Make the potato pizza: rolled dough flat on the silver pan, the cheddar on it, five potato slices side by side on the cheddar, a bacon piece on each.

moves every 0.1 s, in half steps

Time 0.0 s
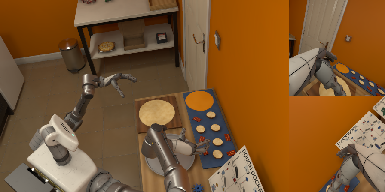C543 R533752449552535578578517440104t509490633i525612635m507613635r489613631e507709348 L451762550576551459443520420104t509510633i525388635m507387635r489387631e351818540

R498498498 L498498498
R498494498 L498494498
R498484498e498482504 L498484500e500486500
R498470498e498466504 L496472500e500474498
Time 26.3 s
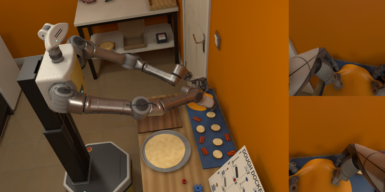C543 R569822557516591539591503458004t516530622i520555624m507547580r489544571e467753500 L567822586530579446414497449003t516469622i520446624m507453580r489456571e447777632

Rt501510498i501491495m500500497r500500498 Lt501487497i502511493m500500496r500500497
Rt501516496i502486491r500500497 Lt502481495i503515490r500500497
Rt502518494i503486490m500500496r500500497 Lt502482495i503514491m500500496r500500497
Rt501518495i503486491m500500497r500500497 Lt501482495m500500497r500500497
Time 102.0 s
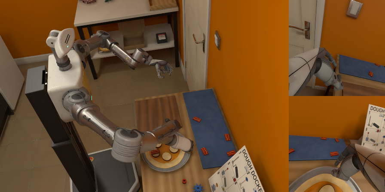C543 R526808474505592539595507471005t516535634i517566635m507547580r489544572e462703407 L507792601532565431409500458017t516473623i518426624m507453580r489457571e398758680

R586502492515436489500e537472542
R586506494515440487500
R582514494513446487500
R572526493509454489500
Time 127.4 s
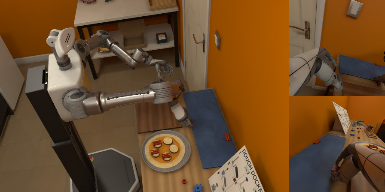C543 R536818525550586502509497400019t515526634i516576635m507547581r489543571e497719489 L507792601532564431409500458017t516473623i518426624m507453580r489457571e398758680

Rt499497501
Rt500499501i500498500
hold
R498498498500500506500t500501500m500500499r500500499
R498498498501500516500t500502500m499500500r500499500
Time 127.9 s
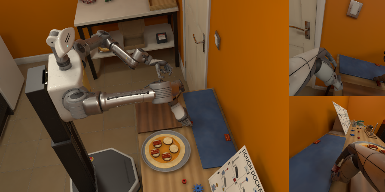C543 R536818525549587502509498400019t514525635i516574635m507547580r489544571e497719489 L507792601532564431409500458017t516473623i518426624m507453580r489457571e398758680

R496498498500500524500r500500501
R494496496500500532500r500500501
R492496497500500534500
R494498498500500532500
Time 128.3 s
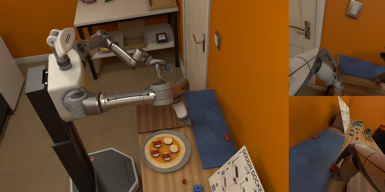C543 R534818525530595502509500400017t515527635i516574635m506547580r489543572e497719486 L507792601532564431409500458017t516473623i518426624m507453580r489457571e398758680

R494506498500500524500
R496514498499500516500
R498516496499500508500
hold
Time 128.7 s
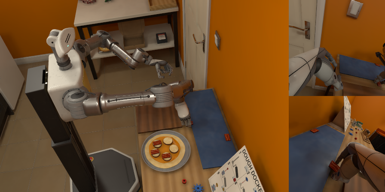C543 R533821525517598501509500400017t515527635i516574635m506547580r489543572e497722486 L507792601532564431409500458017t516473623i518426624m507453580r489457571e397758680

hold
Rt501503500i500499500
R498498498t500502500i500498500
Rt500503499i500499500m500500499r500500499
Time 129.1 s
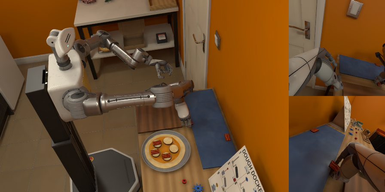C543 R533821525517598501509500400015t515529635i516573635m506547580r489543572e497722486 L507792601532564431409500458017t516473623i518426624m507453580r489457571e397758680

Ri500499500r500500498
Rt500502500i500499500m500500499
Rt500500501m500500501r500500501
Rt500499500i500499500r500500501
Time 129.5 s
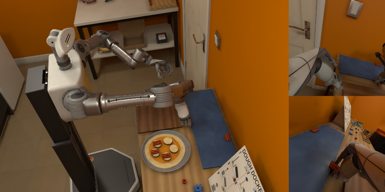C543 R533821525517598501509500400013t515530634i517572635m506547579r489543570e497722486 L507792601532564431409500458017t516473623i518426624m507453580r489457571e397758680

Rt500501500i500498500m501500500
Rm500500499r500500499
hold
Rm500500501r500500501
Rt500502500i500498500m500501500r500501500
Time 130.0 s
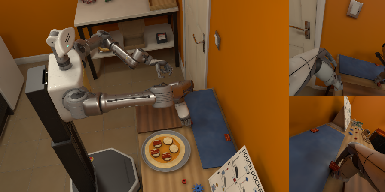C543 R533821525517598501509500400012t515530634i517571636m507547579r489543571e497722486 L507792601532564431409500458017t516473623i518426624m507453580r489457571e397758680

Rr500500499
Rm500500499
Rt500502499i500497499r500500499
R500500498
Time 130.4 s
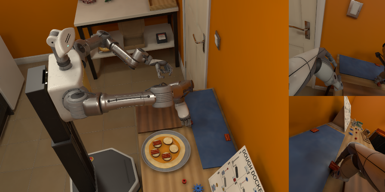C543 R533821525517598501509500400011t515531634i517570636m507547578r489544570e497722486 L507792601532564431409500458017t516473623i518426624m507453580r489457571e397758680

hold
hold
Rt500503500
hold
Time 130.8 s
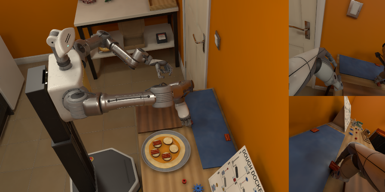C543 R533821525517598501509500400011t515531634i517570635m507547578r489544570e497722486 L507792601532564431409500458017t516473623i518426624m507453580r489457571e397758680

hold
R498478498
R496460496
R489448493
